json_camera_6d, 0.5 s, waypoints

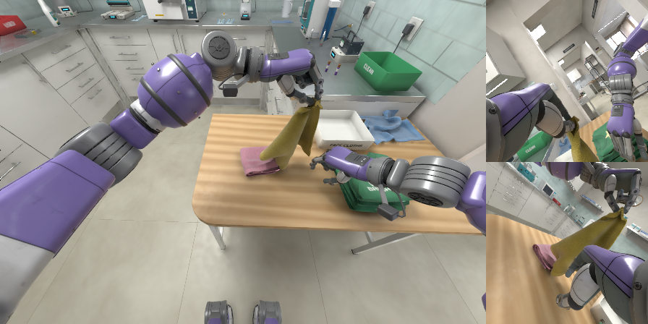R 228 34 477, -11 36 93, -62 -75 22, 23, tips 15 20 124, 15 74 126, 7 43 74, -10 40 66. L 160 -148 375, 67 48 57, -74 40 54, 0, tips 17 -41 123, 16 -57 125, 6 -45 63, -11 -43 56. Base. Head 0 52. Camera 1309, 0 -62 -78
{"right": {"position": [0.228, 0.034, 0.477], "rotation": [-0.776, 0.553, -0.305, -0.622, -0.751, 0.222], "gripper": 0.023, "thumb": [0.015, 0.020, 0.124], "index": [0.015, 0.074, 0.126], "middle": [0.007, 0.043, 0.074], "ring": [-0.010, 0.040, 0.066]}, "left": {"position": [0.160, -0.148, 0.375], "rotation": [-0.034, 0.782, -0.622, -0.740, 0.399, 0.542], "gripper": 0.000, "thumb": [0.017, -0.041, 0.123], "index": [0.016, -0.057, 0.125], "middle": [0.006, -0.045, 0.063], "ring": [-0.011, -0.043, 0.056]}, "base": [0.000, 0.000, 0.000], "head": [-0.002, 0.902]}

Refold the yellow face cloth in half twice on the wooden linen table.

{"right": {"position": [0.228, 0.022, 0.474], "rotation": [-0.642, 0.745, -0.180, -0.765, -0.611, 0.202], "gripper": 0.022, "thumb": [0.016, 0.021, 0.124], "index": [0.015, 0.073, 0.125], "middle": [0.006, 0.043, 0.074], "ring": [-0.010, 0.040, 0.066]}, "left": {"position": [0.160, -0.148, 0.375], "rotation": [-0.034, 0.782, -0.622, -0.740, 0.399, 0.542], "gripper": 0.000, "thumb": [0.017, -0.056, 0.117], "index": [0.019, -0.039, 0.118], "middle": [0.006, -0.045, 0.063], "ring": [-0.011, -0.043, 0.055]}, "base": [0.000, 0.000, 0.000], "head": [-0.001, 0.902]}
